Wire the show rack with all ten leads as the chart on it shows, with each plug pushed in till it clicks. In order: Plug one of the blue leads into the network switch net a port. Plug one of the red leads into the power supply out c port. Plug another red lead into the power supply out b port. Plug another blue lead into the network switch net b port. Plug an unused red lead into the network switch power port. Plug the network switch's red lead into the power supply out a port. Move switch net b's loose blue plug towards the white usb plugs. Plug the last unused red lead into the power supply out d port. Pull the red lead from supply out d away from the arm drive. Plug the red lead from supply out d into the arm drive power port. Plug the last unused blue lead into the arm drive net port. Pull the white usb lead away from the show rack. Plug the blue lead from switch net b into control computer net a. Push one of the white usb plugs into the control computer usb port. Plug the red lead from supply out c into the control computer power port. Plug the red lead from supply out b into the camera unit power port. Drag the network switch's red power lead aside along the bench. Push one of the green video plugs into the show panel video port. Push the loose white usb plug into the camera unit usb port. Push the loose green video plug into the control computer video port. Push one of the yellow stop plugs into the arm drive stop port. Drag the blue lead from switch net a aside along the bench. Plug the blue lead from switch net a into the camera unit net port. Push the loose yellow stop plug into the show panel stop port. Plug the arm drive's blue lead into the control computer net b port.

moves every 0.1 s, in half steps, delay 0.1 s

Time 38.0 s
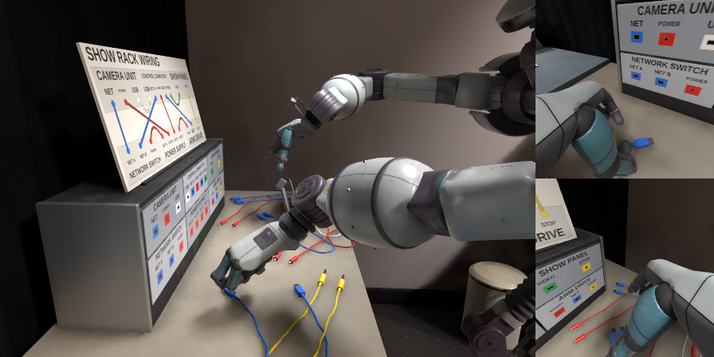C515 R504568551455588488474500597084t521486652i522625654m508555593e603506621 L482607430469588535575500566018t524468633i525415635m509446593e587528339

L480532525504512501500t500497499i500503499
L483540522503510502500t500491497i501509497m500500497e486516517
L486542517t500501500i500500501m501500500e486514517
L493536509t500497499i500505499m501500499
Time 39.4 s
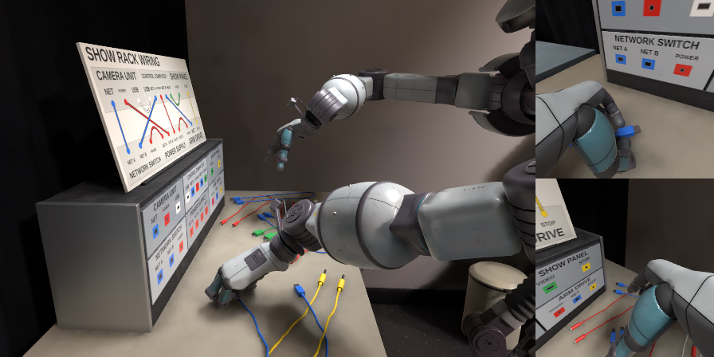C515 R504568551455588488474500597084t521486652i522625654m508555593e603507621 L478620435471587539580499560009t525463633i526421635m509446593e583535345

Lt499499500i500505500
Lt499498500i500505500
Lt499497500i500505500
Lt499500501i500501500
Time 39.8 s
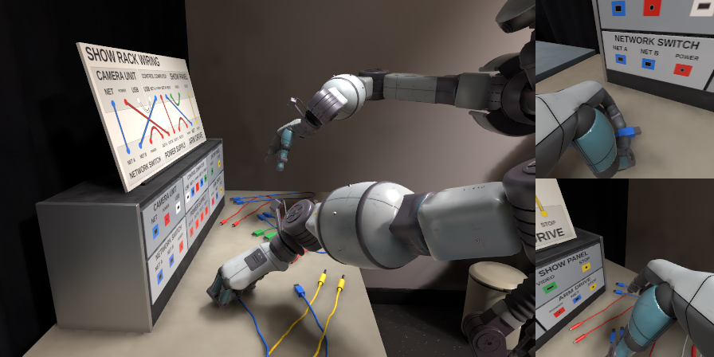C515 R504568551455588488474500597084t521486652i522625654m508555593e603507621 L478620435471587539580499560004t525461633i527427635m509446593e583535345

Lt501492497i502508496m500500498
Lt502482491i504517489m500501496
Lt503475486i505523484
Lt502479489i504520487m500500496
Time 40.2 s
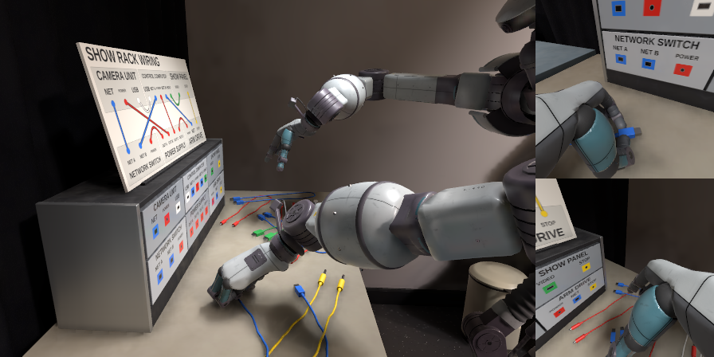C515 R504568551455588488474500597084t521486652i522625654m508555593e603507621 L478620435471587539580499561001t525459632i527429635m509446591e583535345

Lt502481491i504518489m500500496
Lt502485494i503515492m500500496
Lt501489496i501512494m500500496
Li501512493m500500496
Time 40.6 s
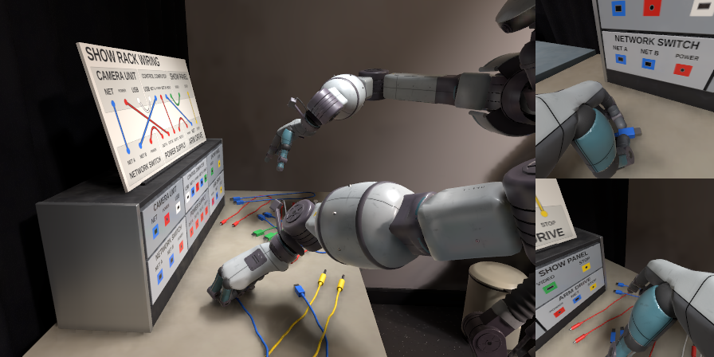C515 R504568551455588488474500597084t521486652i522625654m508555593e603507621 L478620435471587539580500560001t525458632i528429635m509446586e583535345

hold
Lt502487494i503514492m500500496
Lt503483492i504517490m500499497
L500500500t503481490i504519488
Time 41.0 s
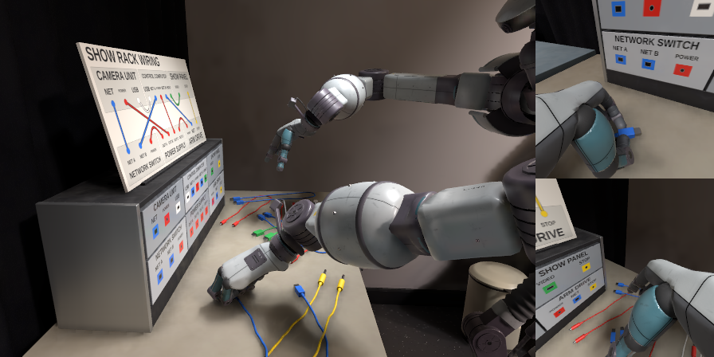C515 R504568551455588488474500597084t521486652i522625654m508555593e603507621 L478620435471587539580500560001t524459633i527429636m509446581e583535345

L500494500t503483492i504517490m500498498
L500484500i504517490
L498470499t503488494i503513492m500499498
L499442494t502489495i502512493m500500499e504470488
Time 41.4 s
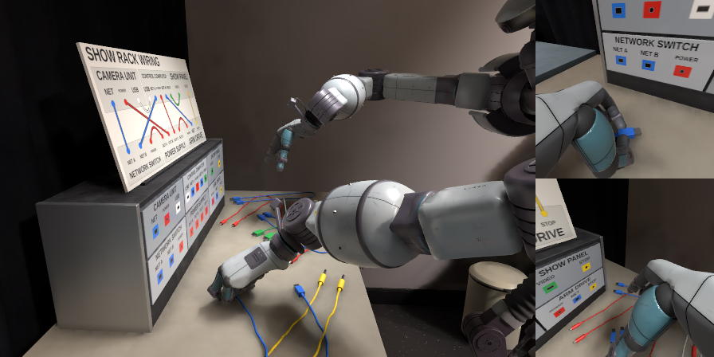C515 R504568551455588488474500597084t521486652i522625654m508555593e603507621 L478619435471587539580500560002t524458633i527429636m509444578e583534344

L497418485500498500500e509458482
L493410464500484500500t502487494i503514492m500500501e509456482
L488420444500466500500i503513492e503464490
L480442441500444497500t502486493i503515491e483482515
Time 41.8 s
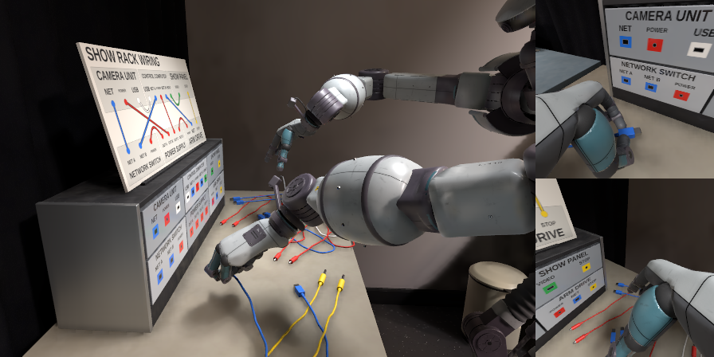C515 R504568551455588488474500597084t521486652i522625654m508555593e603506621 L477603431468587538576500564002t524459633i527429636m509444577e585527341

L467464445500428497500t503483492i503517489e458498546
L449492465498420499500t503481491i504519488e431512583
L435514482496422499500t504478489i505522486e419522609
L437522499496442499500t504476487i505524484e431522603
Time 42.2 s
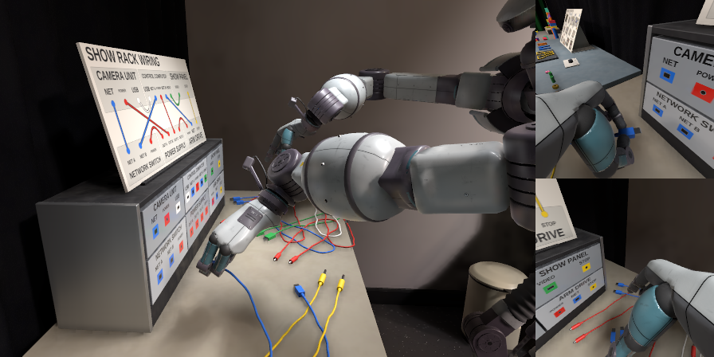C515 R505568551455588488474500597084t521486652i522625654m508555593e603506621 L468595418454587516531499595002t524458633i527429636m509444578e573527354

L449524506497468500500t505475486i506525483e452516577
L463518504497486500500e473510547
L479512501e486510527
L487506500
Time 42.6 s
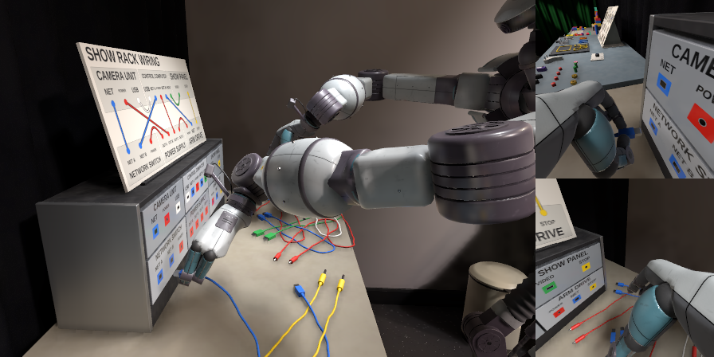C515 R504568551455588488474500597084t521486652i522625654m508555593e603507621 L458599419452588505511500599002t524458633i527429636m509444578e567529365

L493504502t504478488i505522485m500500499
L496502502t503482491i504519488m500499498
Lt503486493i503515491m500499497
Lt502489495i502512493m500500499
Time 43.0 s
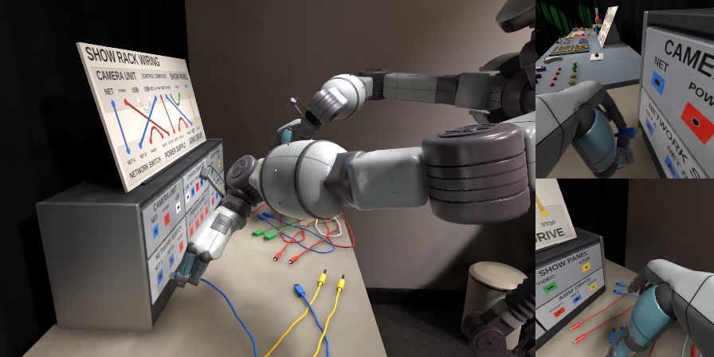C515 R504568551455588488474500597084t521486652i522625654m508555593e603506621 L456600419452588505510500599002t524459633i527429636m509444577e566530367

Lm500501501
hold
hold
L496500499499498502500
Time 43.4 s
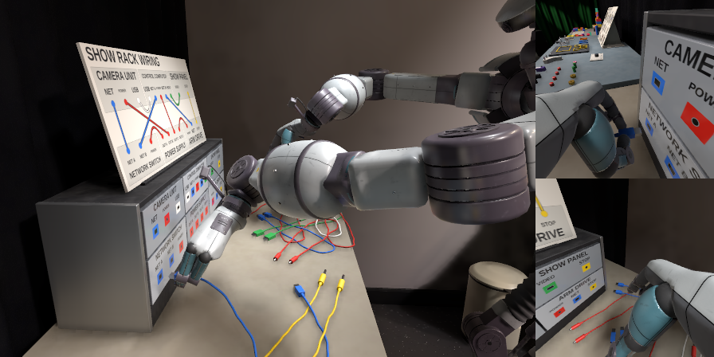C515 R504568551455588488474500597084t521486652i522625654m508555593e603506621 L456600419452588504510500599002t524459633i527429636m509444577e566530367

L491500498499496502500
L490502500497496500500
L488502498497496500500
L490500497496496502500
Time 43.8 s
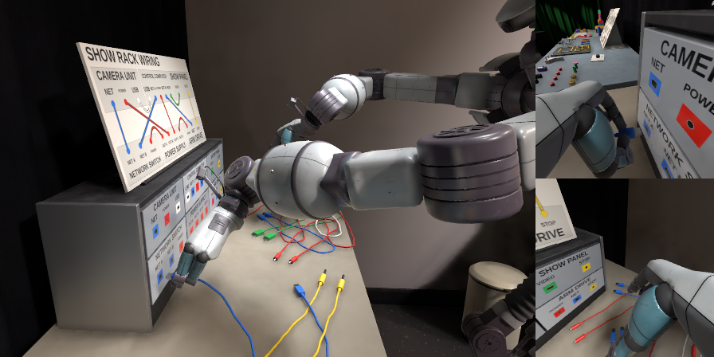C515 R504568551455588488474500597084t521486652i522625654m508555593e603506621 L454600418451587502507502600002t524459633i527429636m509444577e565531369

L490500500497496500500
L490500500
L492500501
L492500501499500502500
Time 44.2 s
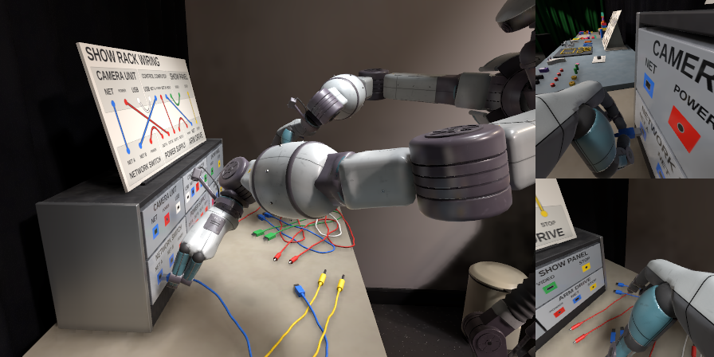C515 R504568551455588488474500597084t521486652i522625654m508555593e603506621 L452600418451587500506503600002t524459633i527429636m509444577e564531372

L494500501499498502500
L496500502500496500500
L495500503500494500500
L493500505500492500500
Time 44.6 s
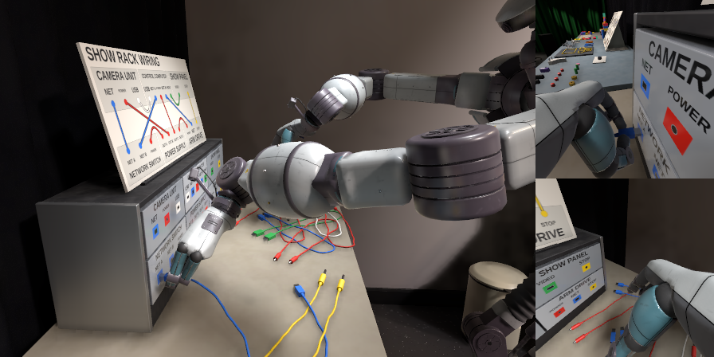C515 R504568551455588488474500597084t521486652i522625654m508555593e603506621 L451600418451587499503504600002t524459633i527429636m509444577e563531373

L492500504500492500500t503487495i503514492m500500501
L490500503500494500500t504485493i504516490
L488500503t504482491i504518488
L486502502t505479489i505520486
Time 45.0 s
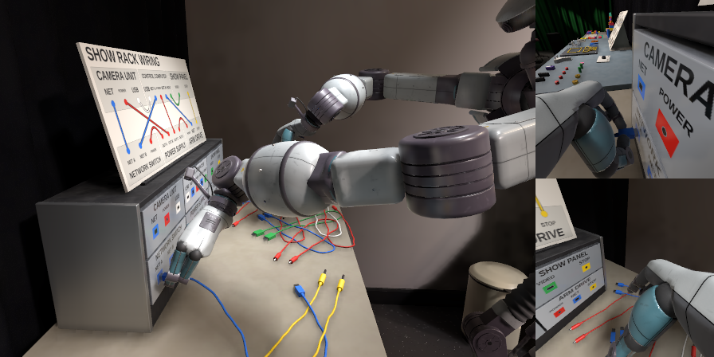C515 R505568551455588488474500597084t521486652i522625654m508555593e603506621 L450600419451587496499504600002t524459633i527429636m509444578e561532377

L486500502t505477488i505523484
L486500502t506475486i506525482e494492511
L483500502
L480502502
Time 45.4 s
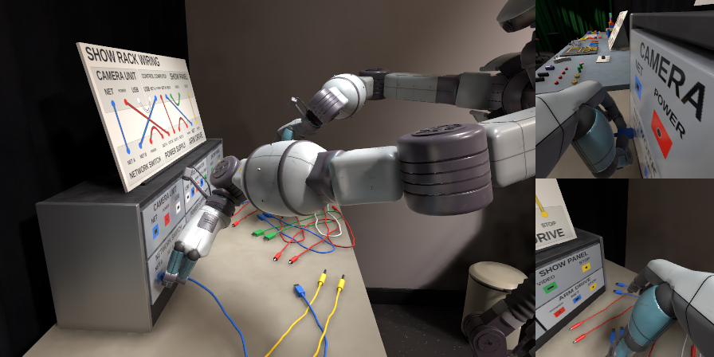C515 R505567551454588488474500597084t521486652i522625654m508555593e603506621 L449600419451587496499504600001t523458632i527429636m509444578e561532378

L483502502
L482500501t506475486i506525483
L482500501
L497504500
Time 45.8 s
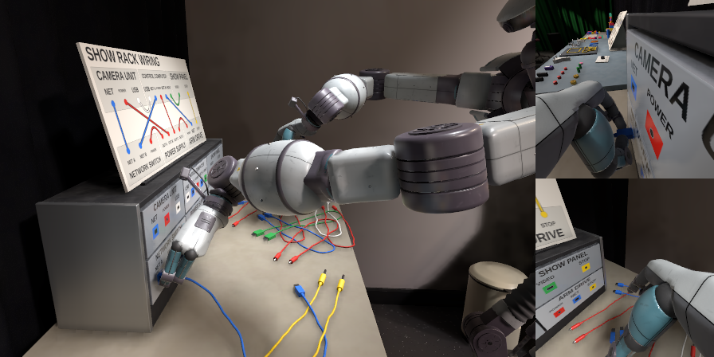C515 R505567551454588488474500597084t521486652i522625654m508555593e603506621 L448600419451587496498504600001t521458632i527429636m509444578e560531379

hold
L497504500
hold
hold
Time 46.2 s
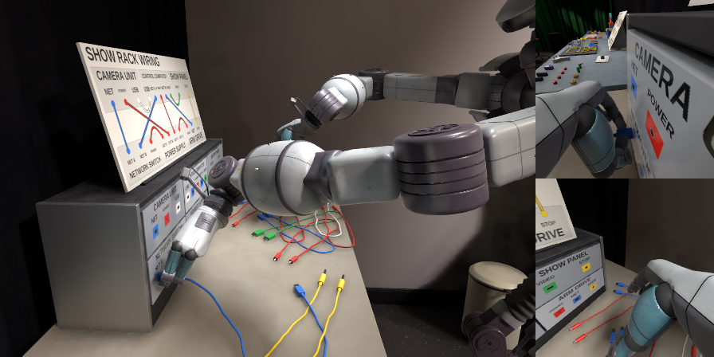C515 R504568551455588488474500597084t521486652i522625654m508555593e603506621 L448600419451587496498504600001t521458632i527429636m509444578e560531378

hold
L498502499500500500500
hold
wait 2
L500500500500500500500
